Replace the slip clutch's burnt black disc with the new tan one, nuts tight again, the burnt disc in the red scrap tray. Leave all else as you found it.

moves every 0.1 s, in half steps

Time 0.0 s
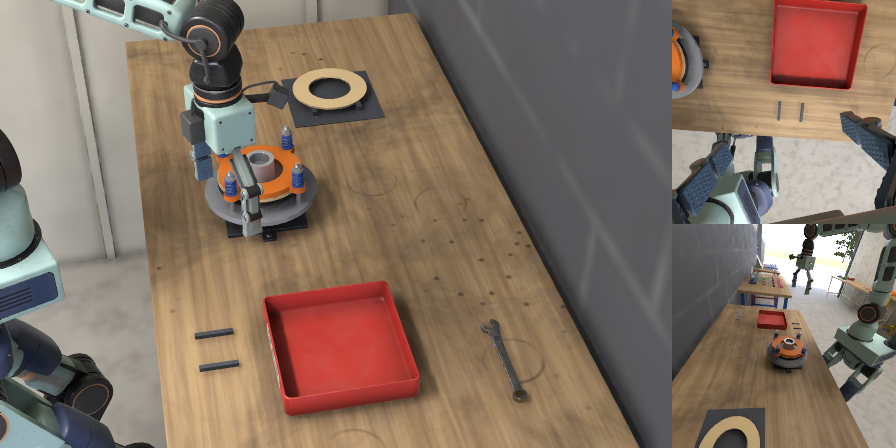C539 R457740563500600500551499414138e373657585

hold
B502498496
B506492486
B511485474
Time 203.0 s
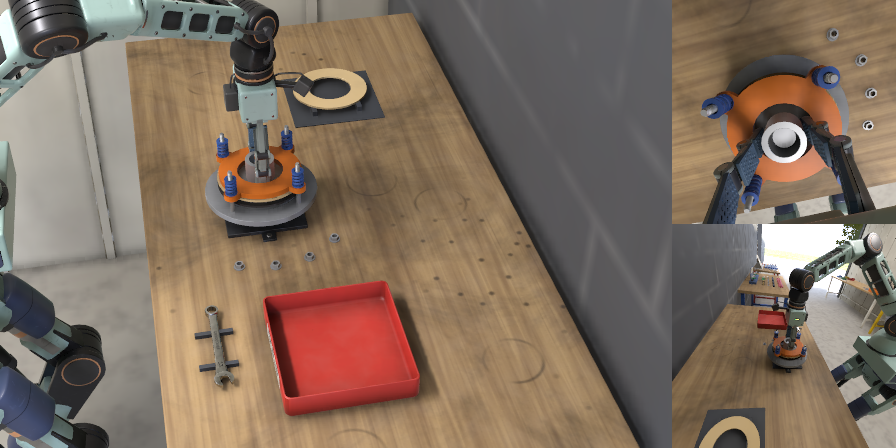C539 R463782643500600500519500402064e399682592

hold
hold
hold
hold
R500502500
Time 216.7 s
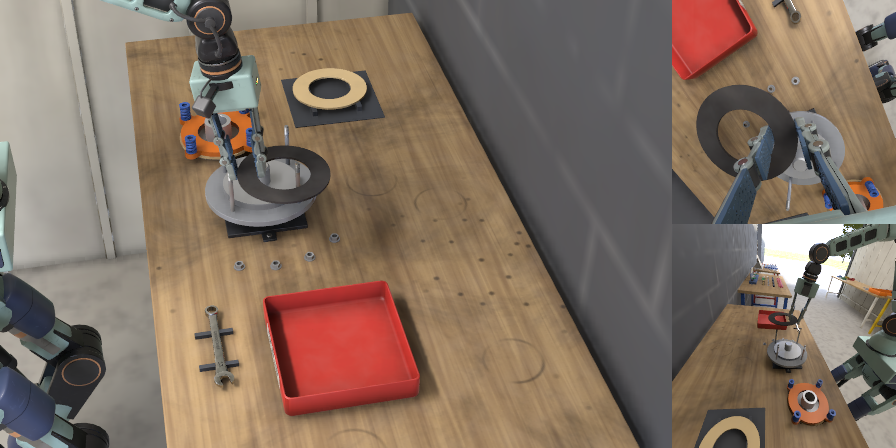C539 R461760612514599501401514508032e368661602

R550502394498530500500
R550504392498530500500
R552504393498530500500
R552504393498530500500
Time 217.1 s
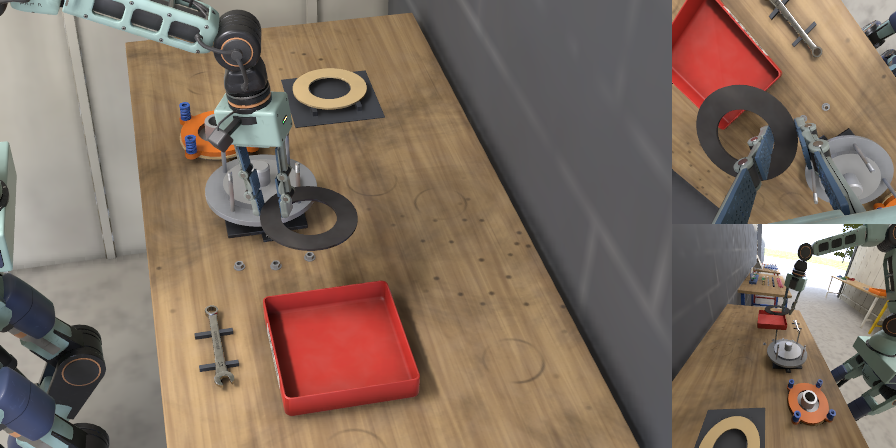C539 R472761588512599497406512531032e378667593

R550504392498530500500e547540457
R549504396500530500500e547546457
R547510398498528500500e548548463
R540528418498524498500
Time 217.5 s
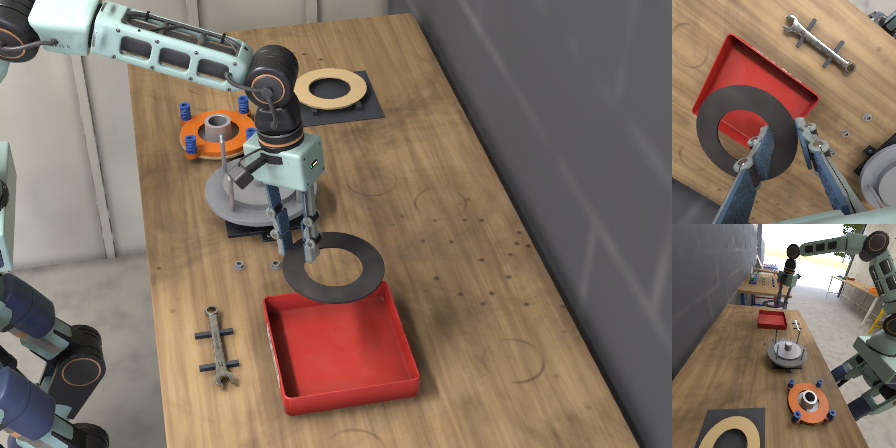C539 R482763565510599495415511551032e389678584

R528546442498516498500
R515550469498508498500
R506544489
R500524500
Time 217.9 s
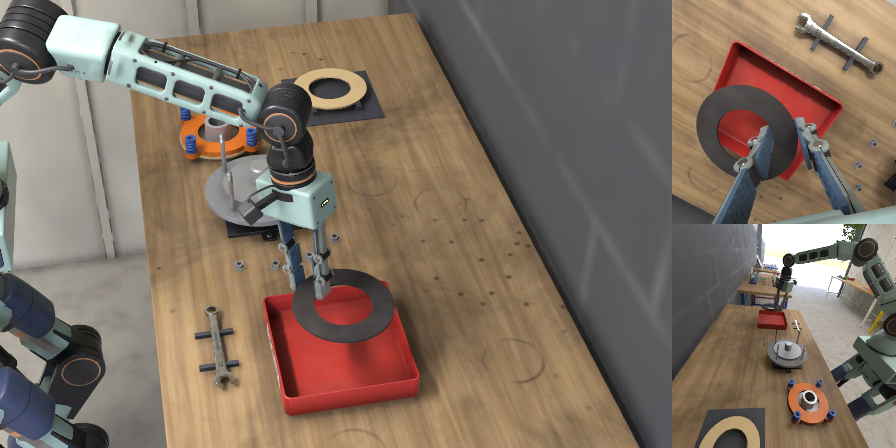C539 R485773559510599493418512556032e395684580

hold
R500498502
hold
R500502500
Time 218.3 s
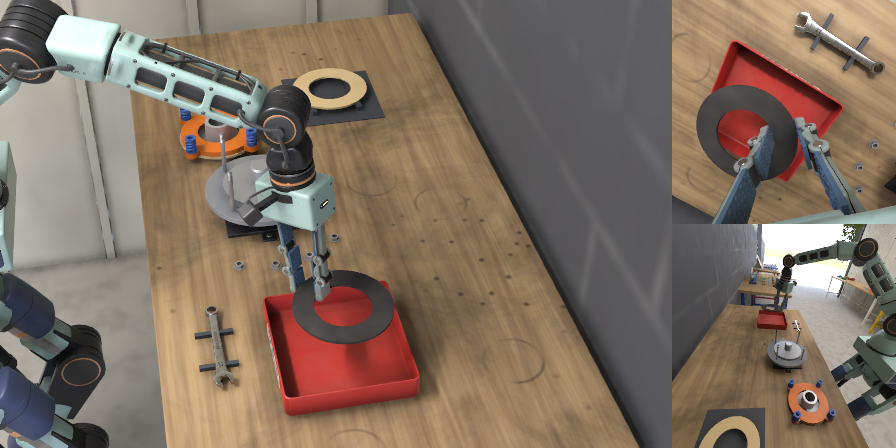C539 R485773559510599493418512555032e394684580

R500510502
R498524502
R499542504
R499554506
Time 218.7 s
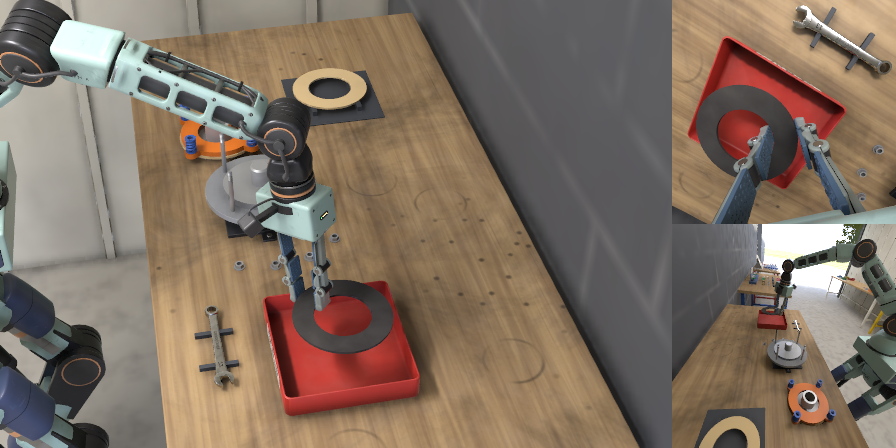C539 R485780560510599493418512555032e395685580

R499556504e508516488
R498554502
R498548500
R498544502
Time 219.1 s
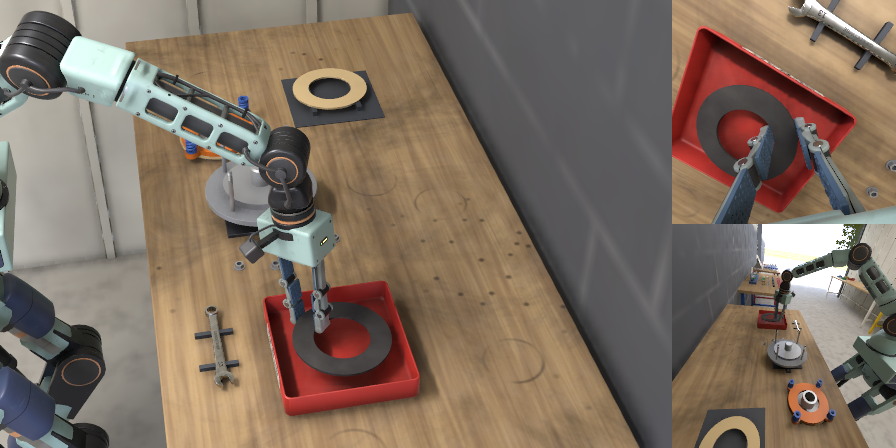C539 R485792560510599493418512555032e398689578

R500532502
R500522500
hold
hold
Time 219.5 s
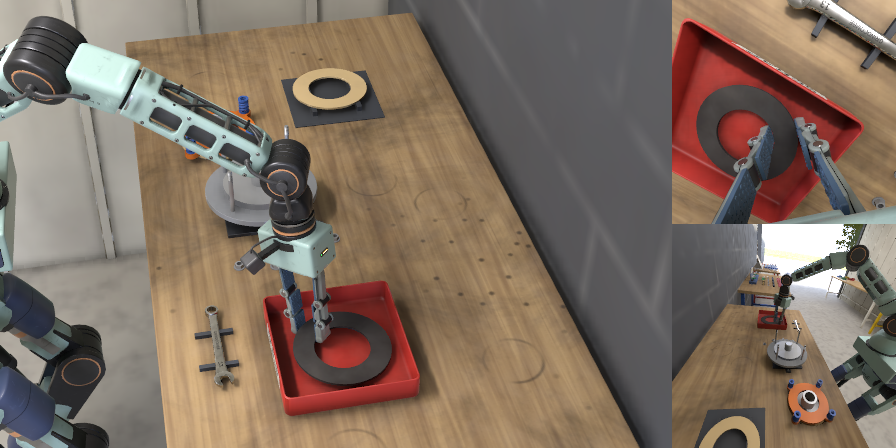C539 R485796560510599493418512555032e399691578

hold
hold
R500500500
R500504500
R500510500
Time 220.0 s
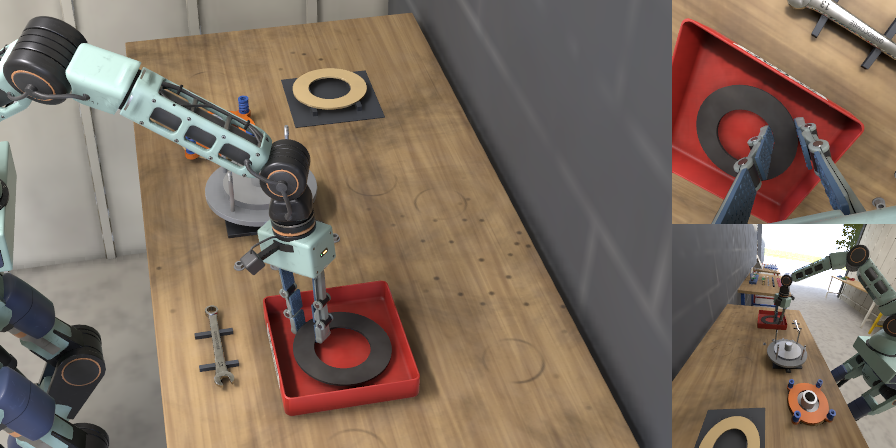C539 R485796560510599493418512555032e399691578

R500512500
R500510500
R500510500
R500500500500500500500
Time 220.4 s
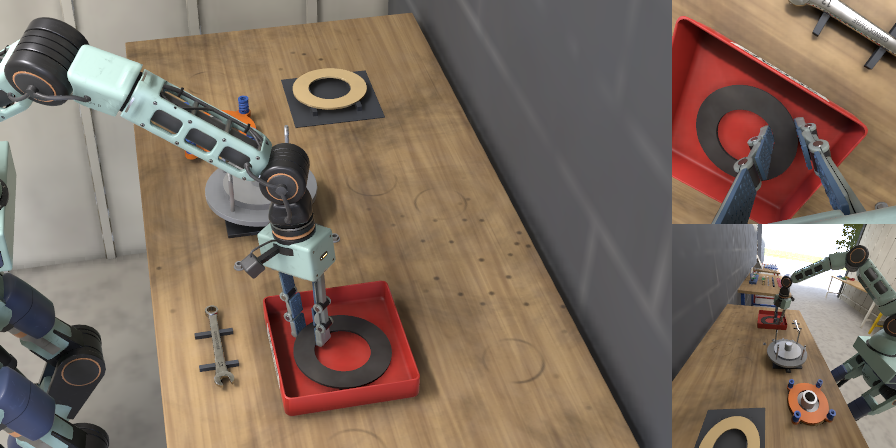C539 R485798560511599493418513555032e400691578

hold
hold
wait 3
R500500500500500500510
hold
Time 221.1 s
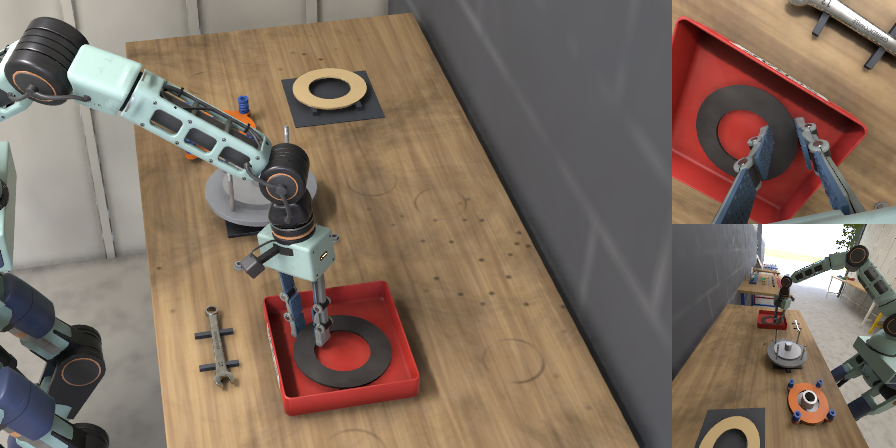C539 R485797560511599493418513555033e400691578

hold
hold
hold
hold
R500496500
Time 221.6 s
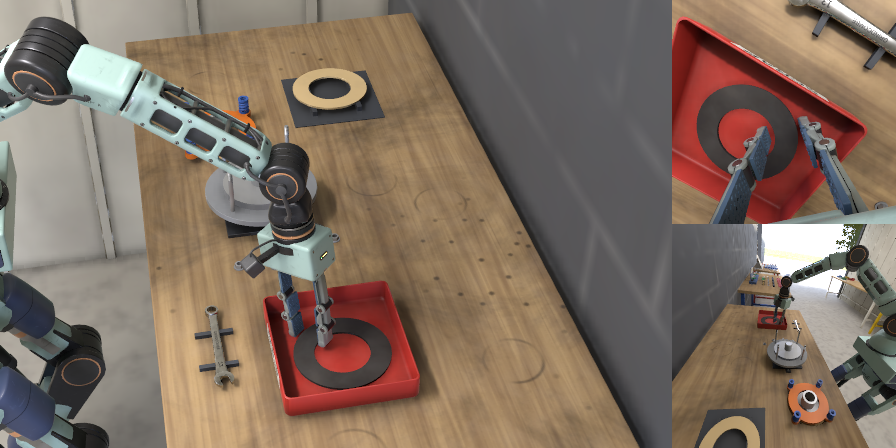C539 R485797560511599493418513555042e400691578

R498484502
R498452500
R498422500
R500396500
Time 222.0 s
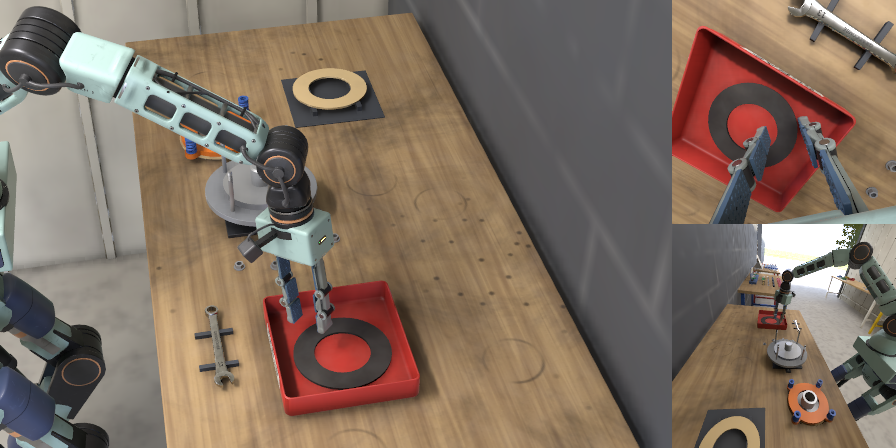C539 R485788561511599493418513555042e397687580

R498386502e476470512
R497390509
R498400521500500502497
R498424547500494502500
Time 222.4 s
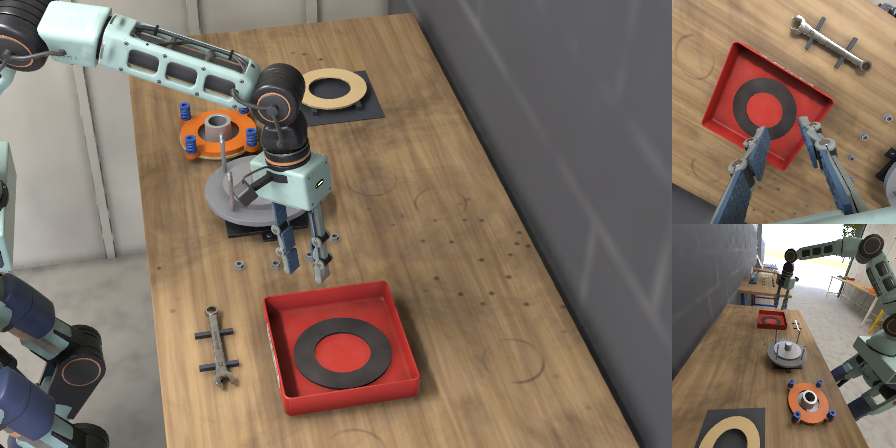C539 R484764563511599493418513555041e392680584

R498448571500490500500
R494474594500486500500
R493492611502484502500e489478530
R493498619502484500500e491480532
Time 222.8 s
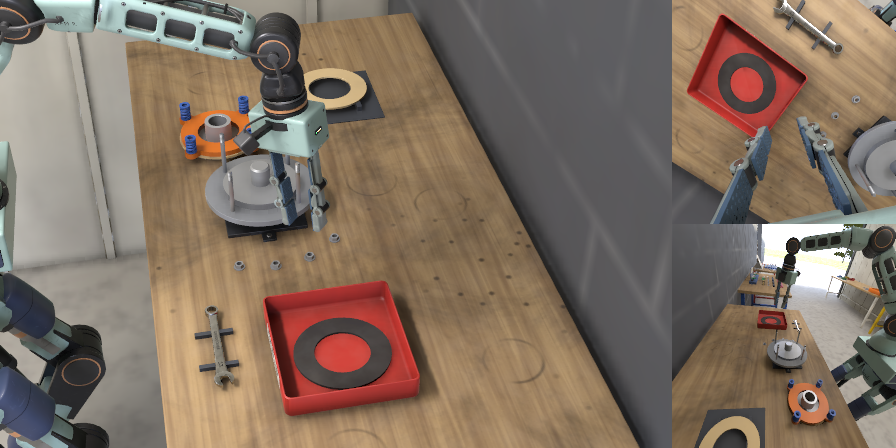C539 R483756583511599494412513547039e389674591

R493500621500484500500e492482536
R491500623500484500500e498486537
R493500623502484500500e500490536
R493500619502484500500e504494536
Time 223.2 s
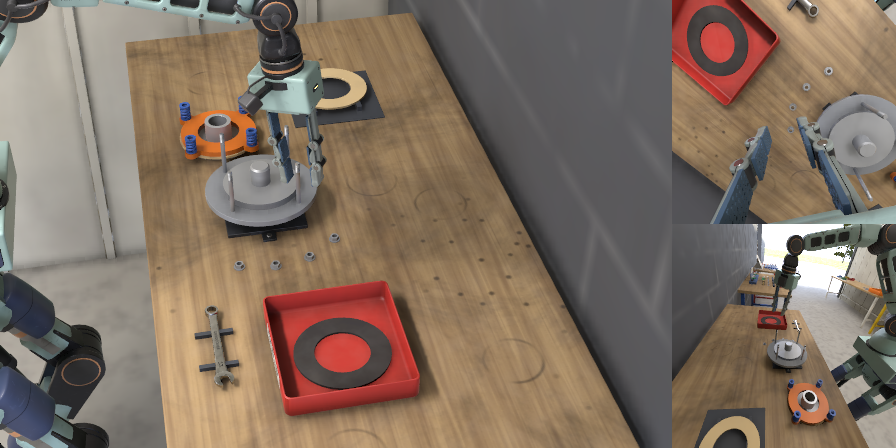C539 R481756610512599496408513536039e388671599

R493500621500484500500e508496535
R493500621500484500500e513500536
R493502623502484500500e515504538
R493500623502484498500e517506538
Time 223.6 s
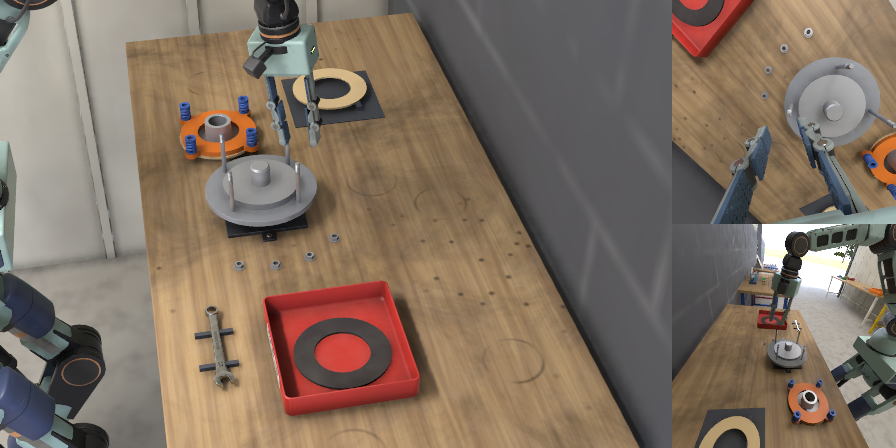C539 R480757637513599497404513524039e391671608

R493500621502484498500e519508539
R493500619502484500500e524512542
R493502621500484500500e526518546
R493502621500484498500e527520550
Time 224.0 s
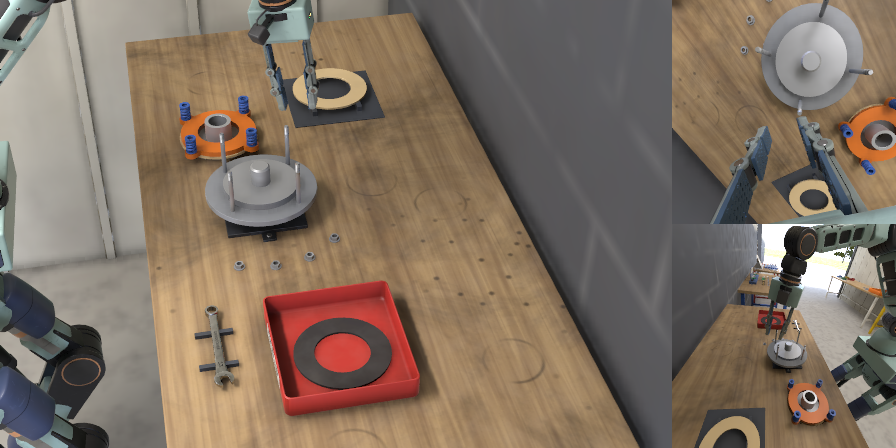C539 R478757663514599499402514512039e396674618

R493500621502484498500e526524552
R493500621502484498500e526528556
R493500621500484498500e528532564
R491502621500484498500e525536571
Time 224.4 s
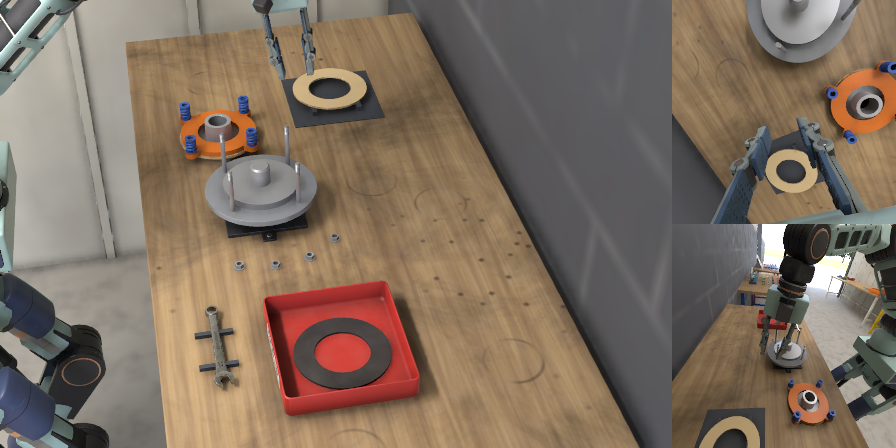C539 R477756690515599500401515500039e402680631

R493502621502484498500e522542575
R493502623502484498500e519550582
R493502619499484496500e514554589
R493514607499484496500
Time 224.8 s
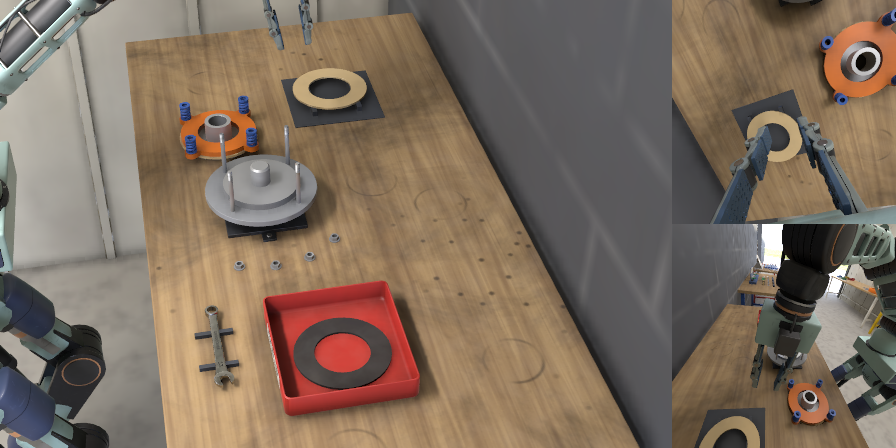C539 R475757717516599502402516488039e406691650

R492530593502486498500
R493558564502492498500
R492578536
R494572513
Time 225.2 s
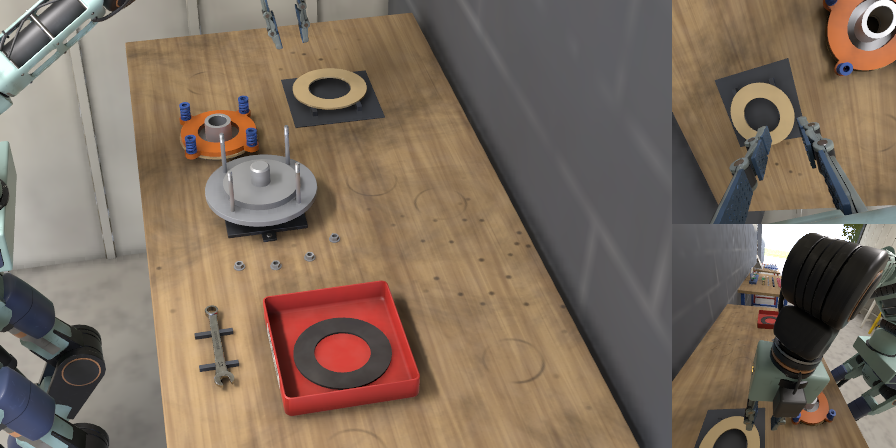C539 R473768732517599503403517481039e407701661

R496554501
R498528498
hold
hold
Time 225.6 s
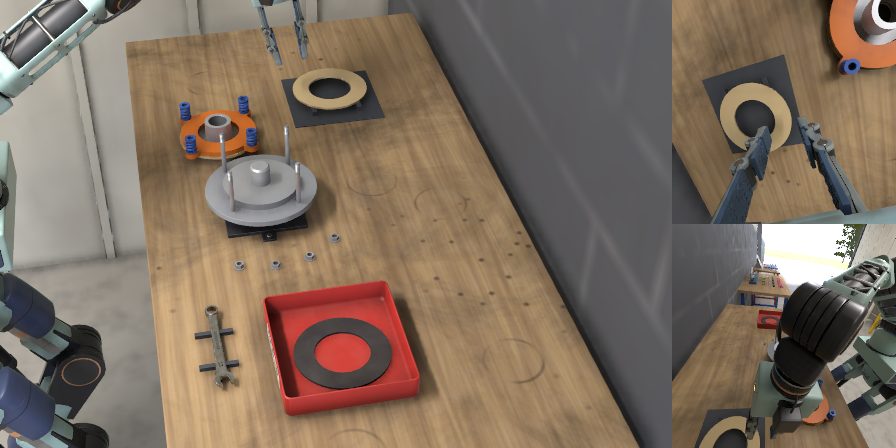C539 R473775732517598503403518482039e408701660

hold
hold
R504512499
R506526501
R513546502e515528503
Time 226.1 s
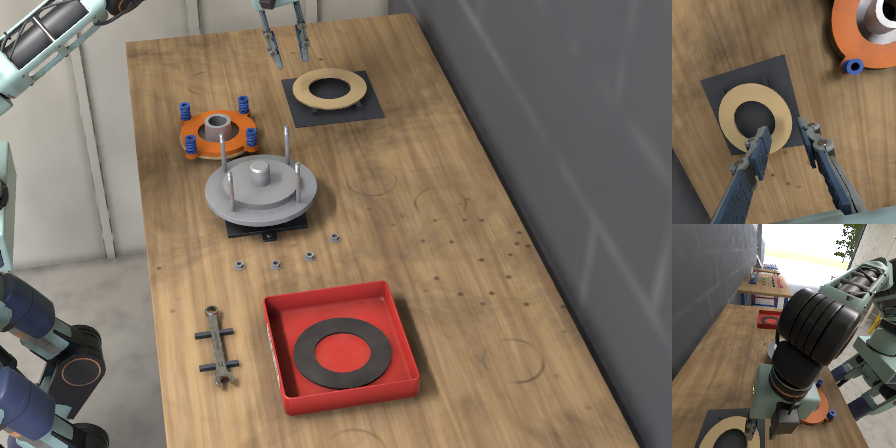C539 R474778732517598503403518482039e409702661

R515558503e518534507
R515562503e516534509
R513556504
R511546502
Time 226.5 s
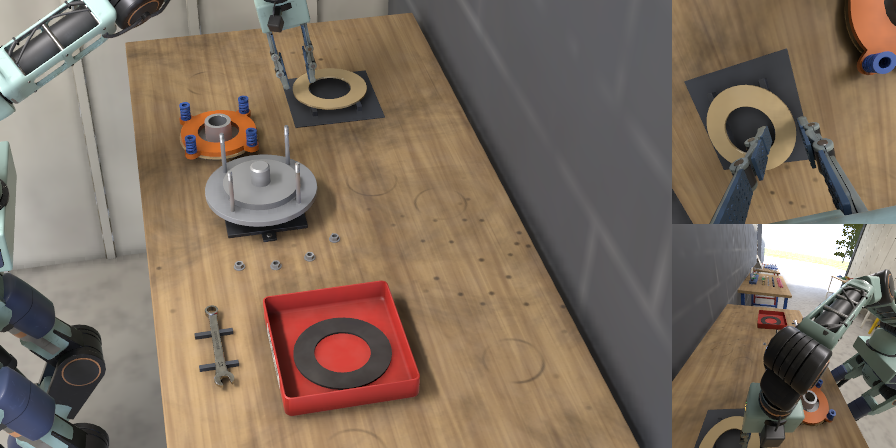C539 R477791733517598503403517482039e412710662

R506536501
R504522501
R502512500
R502504500
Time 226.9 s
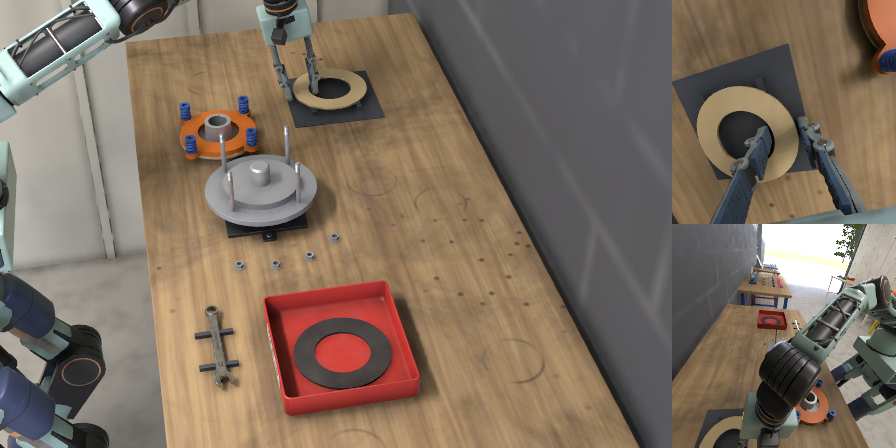C539 R478797733517598503403518482039e413713663

R500502500
R500500500500500500481
hold
hold
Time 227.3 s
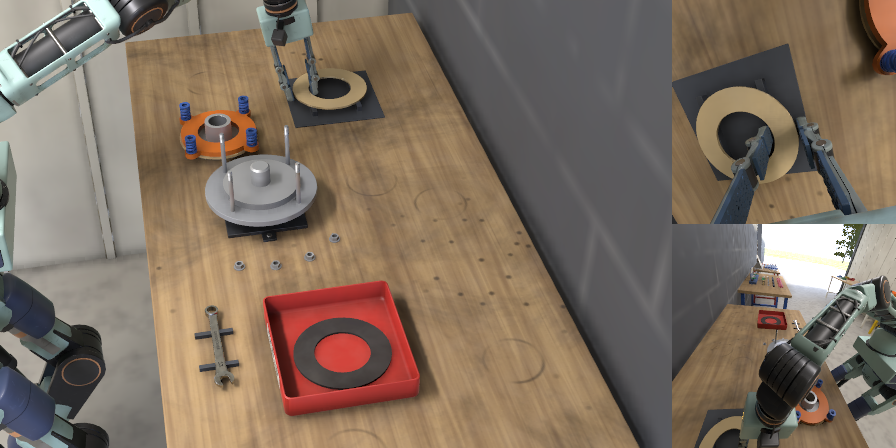C539 R478797733518598503403518482034e413713663

hold
hold
hold
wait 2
R496484499
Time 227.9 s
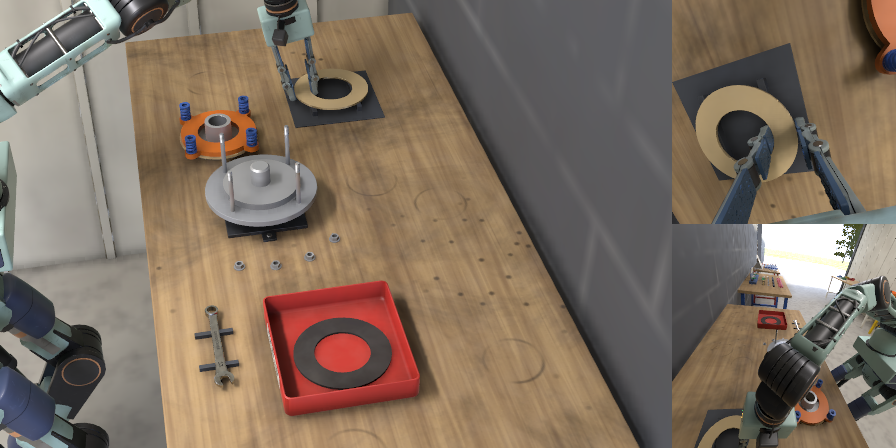C539 R479797733518598503403518482032e413713663

R496464501
R498436500
R500418500
R502406500
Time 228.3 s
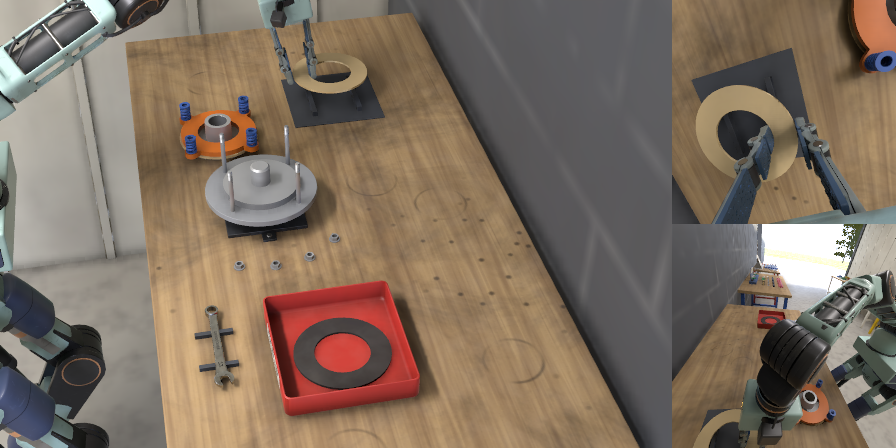C539 R478784733517598504403518482032e411709663

R500408500
R499412496
R498418486
R492434469e496462468
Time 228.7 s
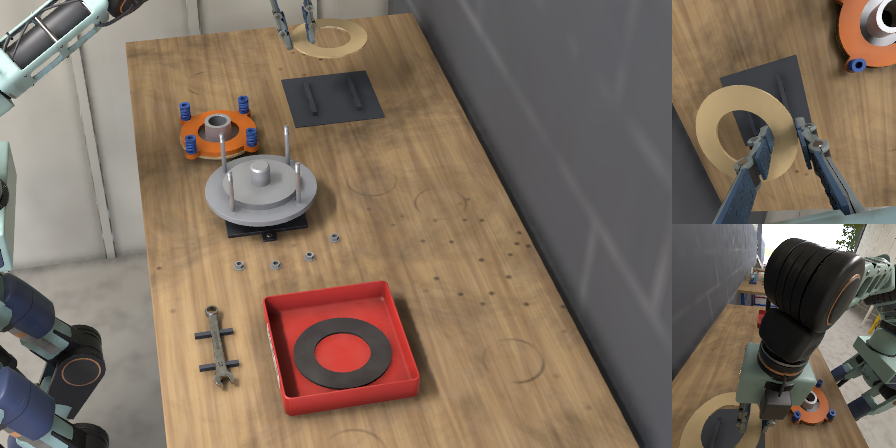C539 R477765732517598504403518481032e408704664

R485452448
R476472423
R469488404
R465498394
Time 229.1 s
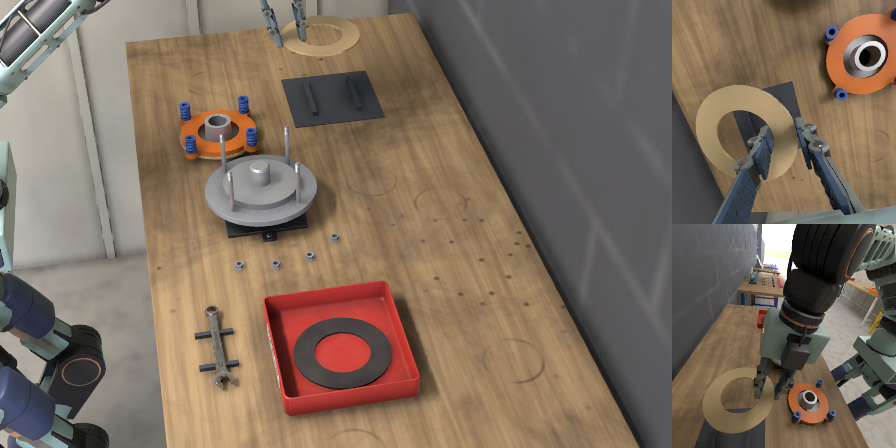C539 R473758716518598503403519482032e405687646

R465500393
R463500393e456440414
R462500391
R464502391
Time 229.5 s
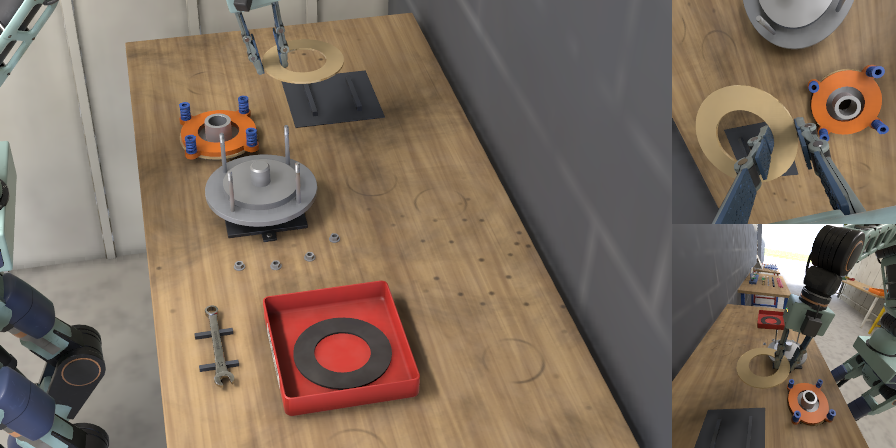C539 R465759692518598504403519482032e394673627

R465502393
R465500394
R467500392
R466500390e429470464
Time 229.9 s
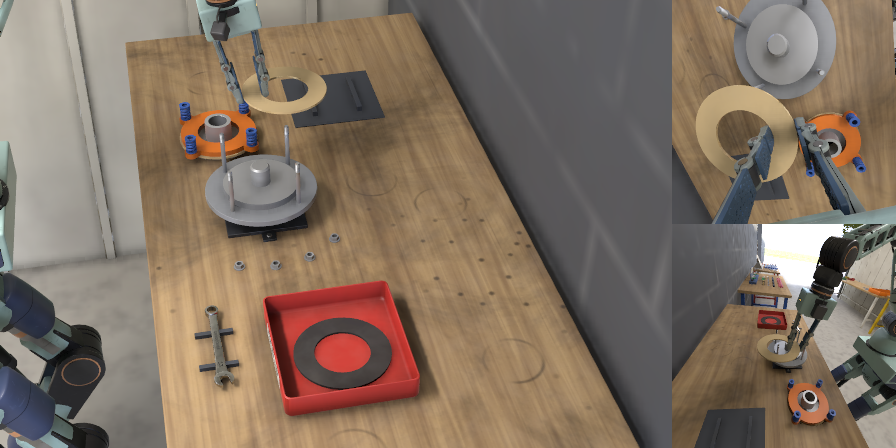C539 R457759668518598503403518481032e378663616

R464500391500500502500
R464500391
R467502396
R477514429
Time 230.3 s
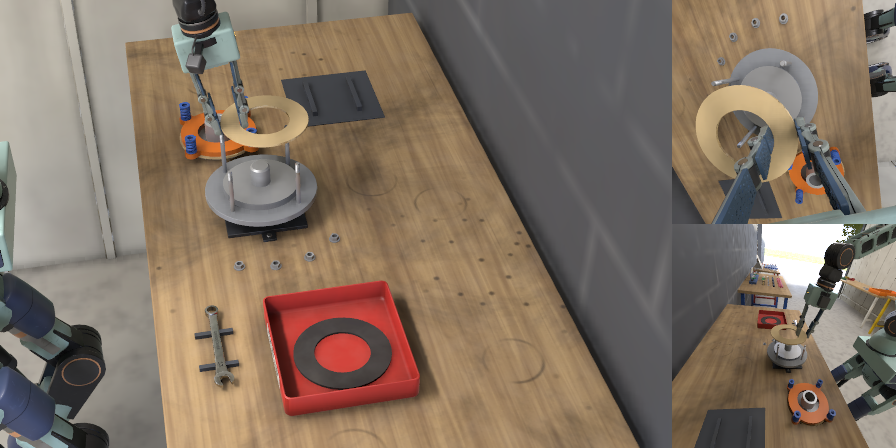C539 R449760645517598504403518481032e362658613

R487526464
R496526487
R499518496
R500510502
